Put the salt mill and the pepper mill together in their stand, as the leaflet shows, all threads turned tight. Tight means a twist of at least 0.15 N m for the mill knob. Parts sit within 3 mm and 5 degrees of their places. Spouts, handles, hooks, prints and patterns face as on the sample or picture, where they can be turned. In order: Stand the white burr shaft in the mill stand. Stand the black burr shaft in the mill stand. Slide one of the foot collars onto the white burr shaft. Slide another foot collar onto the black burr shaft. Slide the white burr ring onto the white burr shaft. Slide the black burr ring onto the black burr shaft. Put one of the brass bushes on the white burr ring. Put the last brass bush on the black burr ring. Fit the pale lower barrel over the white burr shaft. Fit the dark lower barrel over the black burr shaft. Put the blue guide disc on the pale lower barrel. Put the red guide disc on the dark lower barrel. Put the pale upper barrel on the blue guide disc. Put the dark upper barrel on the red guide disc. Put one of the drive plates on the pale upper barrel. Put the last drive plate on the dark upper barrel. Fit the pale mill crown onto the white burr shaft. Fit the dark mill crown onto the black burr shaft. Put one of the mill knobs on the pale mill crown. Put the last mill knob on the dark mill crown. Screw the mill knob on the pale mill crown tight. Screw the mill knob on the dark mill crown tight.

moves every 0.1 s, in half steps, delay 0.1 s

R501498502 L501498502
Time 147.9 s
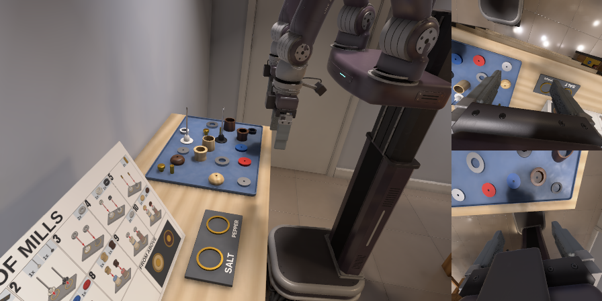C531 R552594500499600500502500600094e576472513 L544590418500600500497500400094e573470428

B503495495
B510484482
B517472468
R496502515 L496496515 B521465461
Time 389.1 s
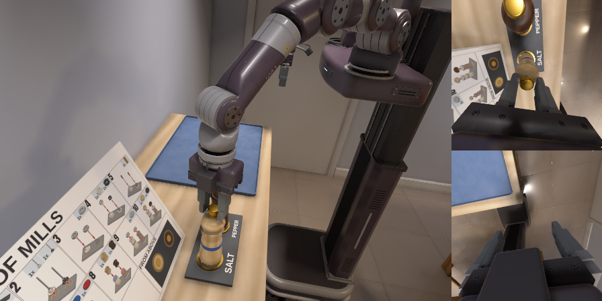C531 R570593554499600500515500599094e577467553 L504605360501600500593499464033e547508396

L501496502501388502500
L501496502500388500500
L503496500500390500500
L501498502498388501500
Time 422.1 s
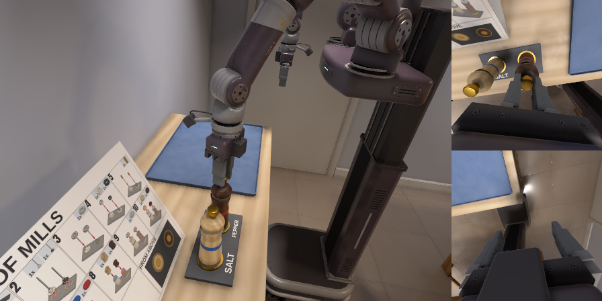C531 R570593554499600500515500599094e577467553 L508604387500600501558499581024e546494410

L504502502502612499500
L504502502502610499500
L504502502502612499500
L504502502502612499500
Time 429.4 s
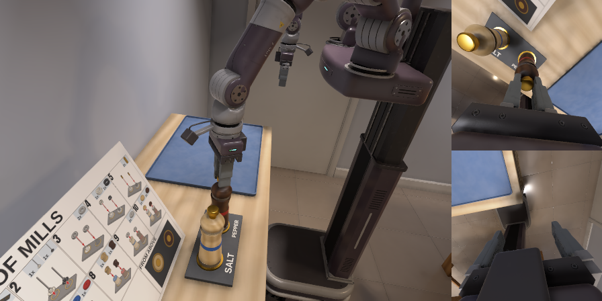C531 R570593554499600500515500599094e577467553 L508605388500600500471500596024e546494410

L503500500501604502500
L503500500500610500500
L501502502500612500500
L501502502501610502500
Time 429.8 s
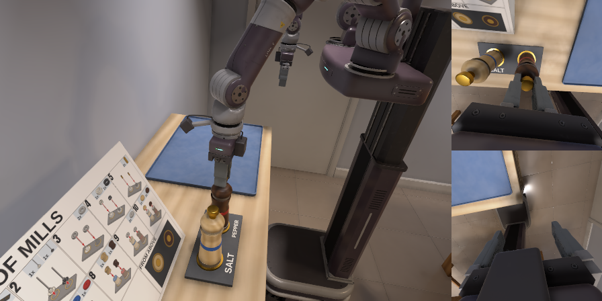C531 R570593554499600500515500599094e577467553 L508605387501600501546499589024e546494410

L503502500501610502500
L503502500501610502500
L503502500502612499500
L503502500502612499500
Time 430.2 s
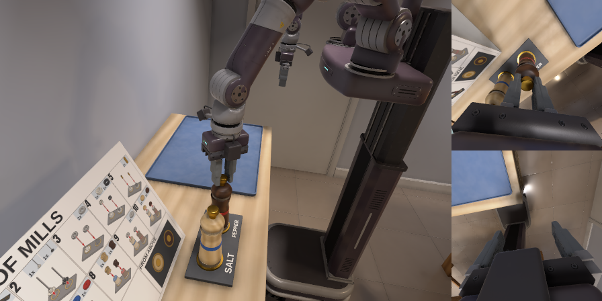C531 R570593554499600500515500599094e577467553 L508605388501600501597499526024e546495410

L503502500500612500500
L504502502500610500500
L504502502500610500500
L503502500502612499500
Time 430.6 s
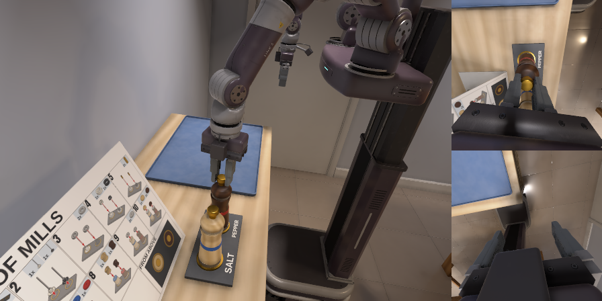C531 R570593554499600500515500599094e577467553 L508605388501600501589500454024e546495410

L503502500502612499500
L503502500500610500500
L503502500500610500500
L503502500500612500500
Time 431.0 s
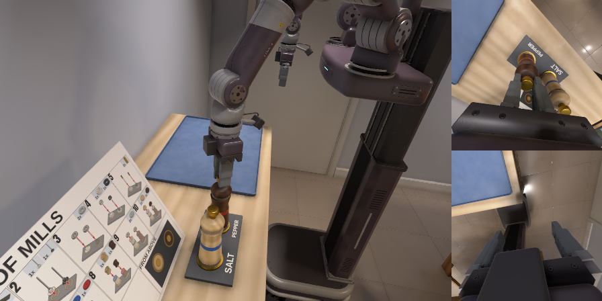C531 R570593554499600500515500599094e577467553 L508605387501600501526500403024e546495410

L503502500500612500500
L503502500500610500500
L503502500500610500500
L503502500500612500500
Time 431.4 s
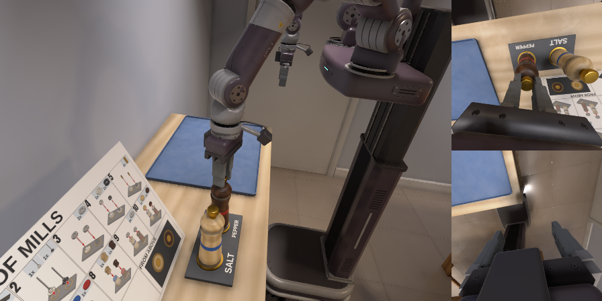C531 R570593554499600500515500599094e577467553 L508605387501600501446501416024e546495410

L503502500498612501500
L503502500498610501500
L503502500500612500500
L503502500500612500500
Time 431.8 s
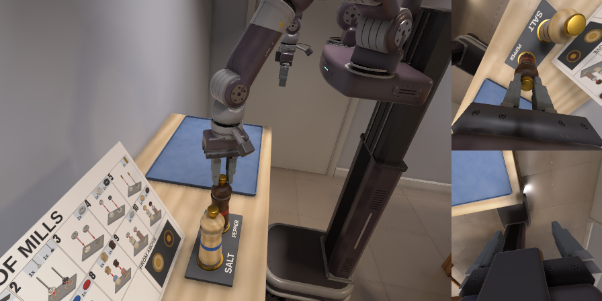C531 R570593554499600500515500599094e577467553 L508605387500600500400500494024e546494410

L503502500500612500500
L501502502500608500500
L501502502500574500500
L504502502500530500500
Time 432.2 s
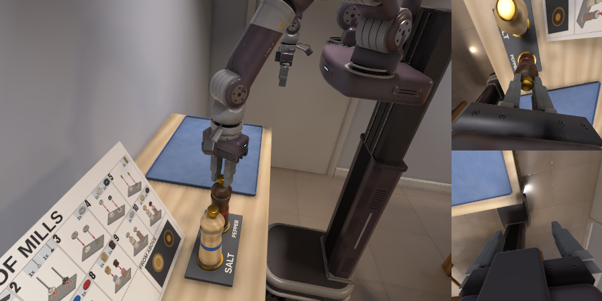C531 R570593554499600500515500599094e577467553 L508605387500600500426500567024e546494410

hold
hold
L503498500500500500500
hold
hold
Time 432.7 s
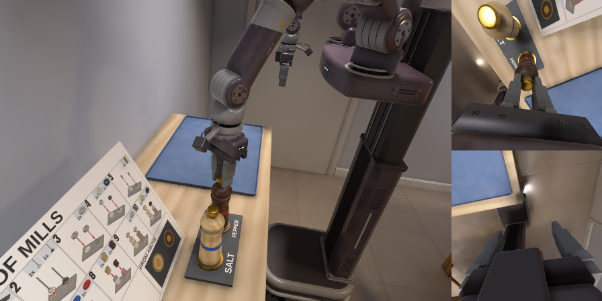C531 R570593554499600500515500599094e577467553 L508605387500600500431500572024e546494410

hold
L501498502500500500510
L501498502500500500509
hold
L503498500500470500500
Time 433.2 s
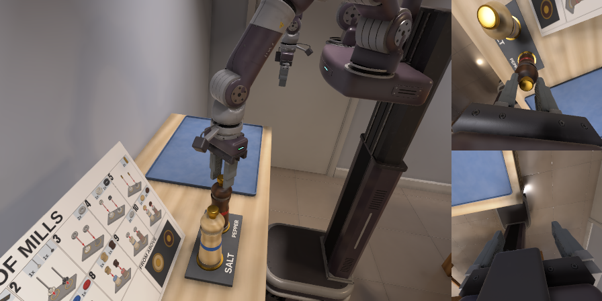C531 R570593554499600500515500599094e577467553 L508605387500600500431500572034e546494410

L504498502500424500500
L504498502498398501500
L501496502497390500500
L501496502500388500500
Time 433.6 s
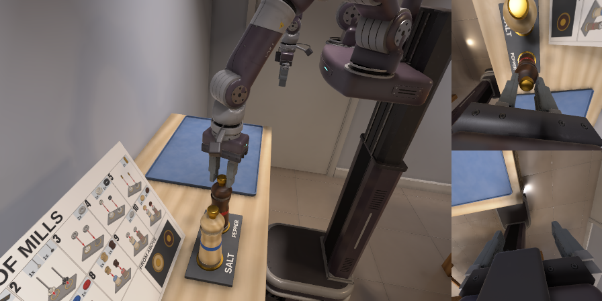C531 R570593554499600500515500599094e577467553 L508605387500600500403500523033e546494410

L503496500500388500500
L504498502500390500500
L502498503499388498500
L501498502499388498500
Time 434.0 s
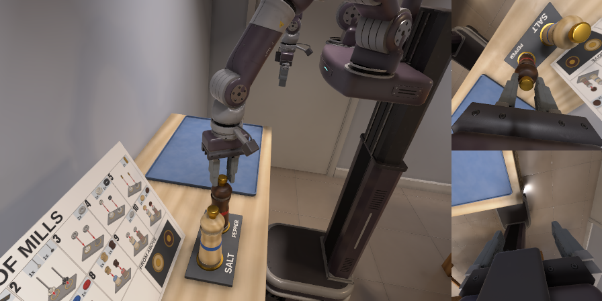C531 R570593554499600500515500599094e577467553 L508605387501600500417501444033e546494410

L503498500498388501500
L504498502498390501500
L504496502500390500500
L501496502500390500500
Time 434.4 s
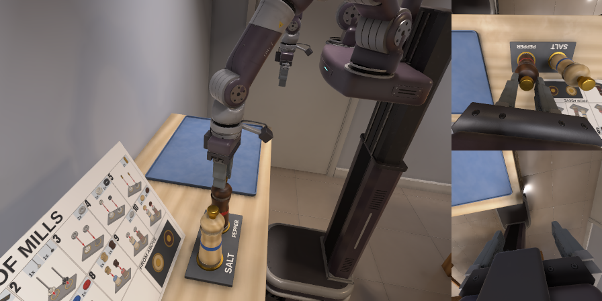C531 R570593554499600500515500599094e577467553 L508605387501600500487500401033e546494410

L501498502500390500500
L501498502500388500500
L503498500500388500500
L504498502500388500500
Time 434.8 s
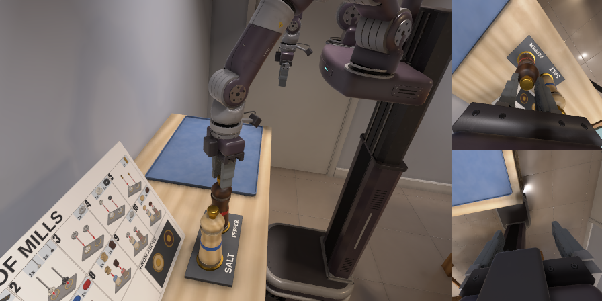C531 R570593554499600500515500599094e577467553 L508605387501600501556500417033e546495410

L504498502500390500500
L502498503500388500500
L501498502499390498500
L501498502499390498500
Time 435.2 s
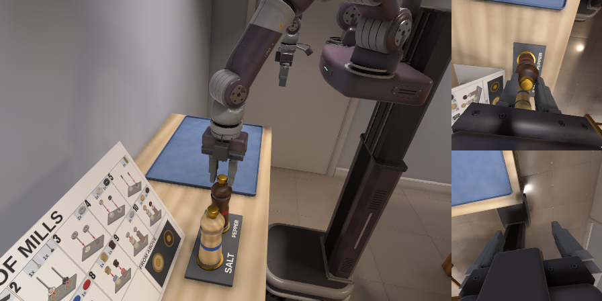C531 R570593554499600500515500599094e577467553 L508605388501600502599499486033e546495410

L501498502498388501500
L503496500498388501500
L504496502500388500500
L503498500500390500500
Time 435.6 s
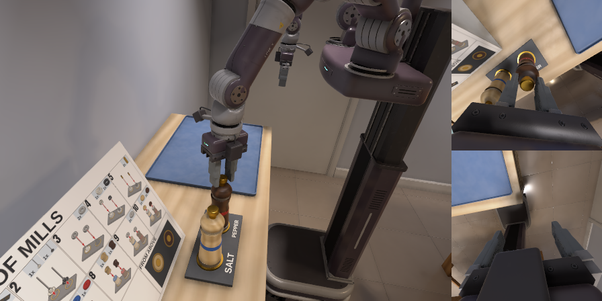C531 R570593554499600500515500599094e577467553 L508605387501600502569499572033e546494410

L503498500497390500500
L501498502497390500500
L501498502498390501500
L501498502500416500500
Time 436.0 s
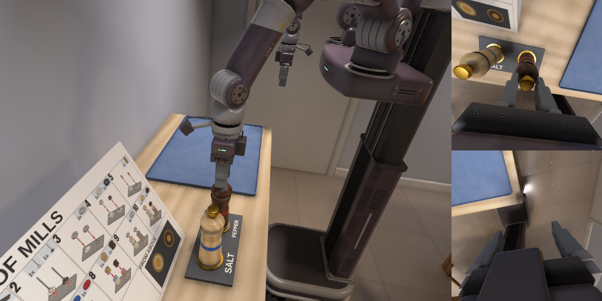C531 R570593554499600500515500599094e577467553 L508605387500600501494499600033e546494410

L503496500500462500500
hold
hold
L501498502500500500467
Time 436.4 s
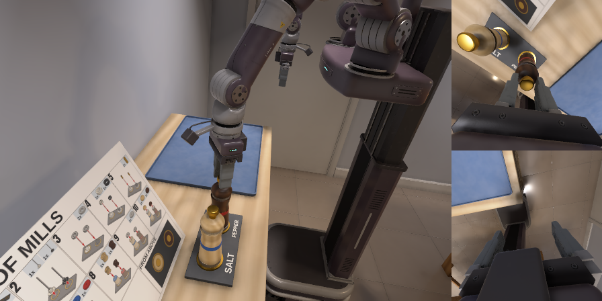C531 R570593554499600500515500599094e577467553 L508605387500600501467499595033e546494410

hold
hold
hold
hold
L502498503500530500500
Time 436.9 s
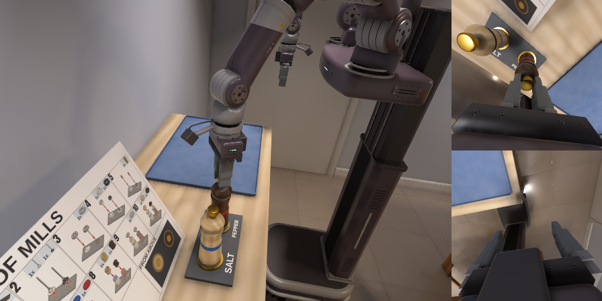C531 R570593554499600500515500599094e577467553 L508605387500600501467499594024e546494410

L502500503501574502500
L504500502501602502500
L503502500501610502500
L501502502502612499500
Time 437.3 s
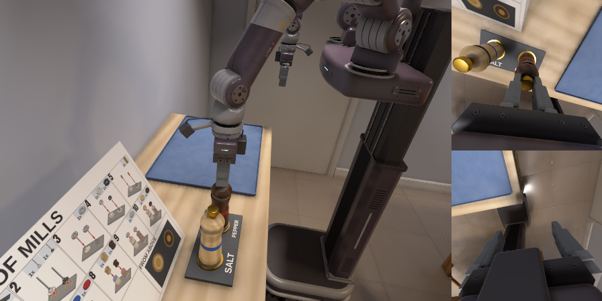C531 R570593554499600500515500599094e577467553 L508605387500600501523500597024e546494410

L501502502502610499500
L504502502503612500500
L504502502503610500500
L504502502502610499500
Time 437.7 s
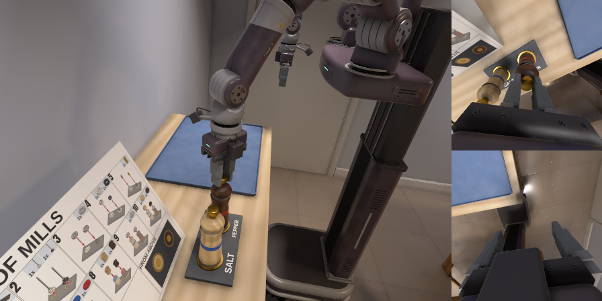C531 R570593554499600500515500599094e577467553 L508605387500600501582499557024e546495410

L504502502502612499500
L504502502500592500500
L504502502500562500500
L503502500502542499500
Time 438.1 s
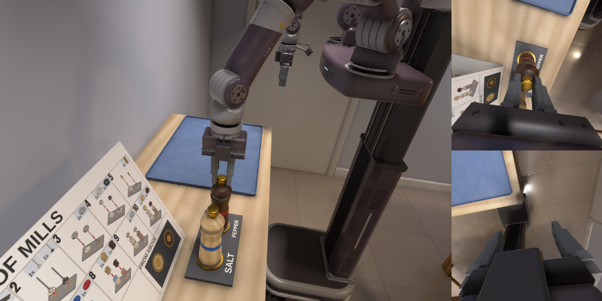C531 R570593554499600500515500599094e577467553 L508605388501600501598499478024e546495410

L503502500502538499500
L504502502500536500500
L504502502500536500500
L504502502500556500500
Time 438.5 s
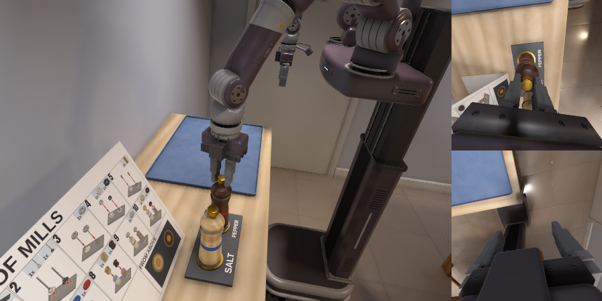C531 R570593554499600500515500599094e577467553 L508605387501600501587500451024e546495410

L503502500502586499500
L503502500502604499500
L503502500500610500500
L504502502500592500500
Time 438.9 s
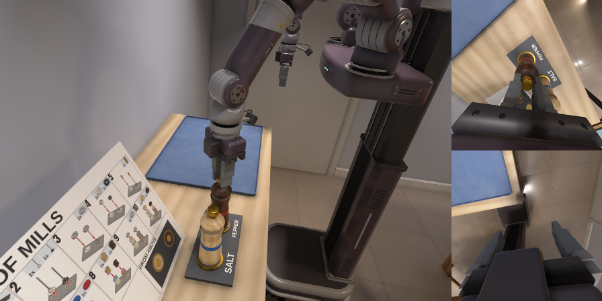C531 R570593554499600500515500599094e577467553 L508605387501600501549500413024e546495410

L504502502500560500500
L503502500500542500500
L503502500500538500500
L503502500500538500500
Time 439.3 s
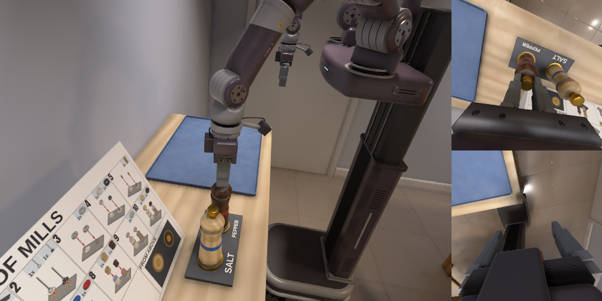C531 R570593554499600500515500599094e577467553 L508605387501600500499500400024e546495410

L501502502500536500500
L501502502500554500500
L503502500500586500500
L504502502500606500500
